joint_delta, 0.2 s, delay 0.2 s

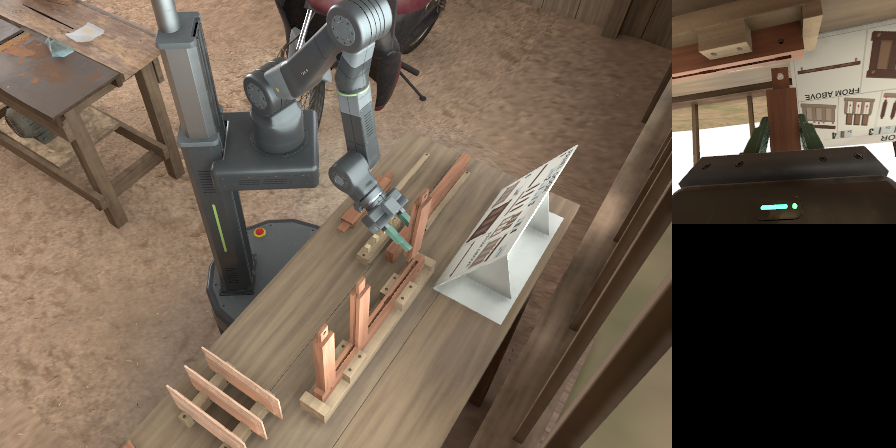R joints 46 50 118 -6 -49 4, 392 -409 958, 66 -57 -48, 67 74 4, 40. Torso joints 534. Base. Camera 193 -1267 2072, 1 63 -77, 100 -4 -1

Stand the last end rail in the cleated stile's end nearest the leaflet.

R509541498453424479490 B500500500
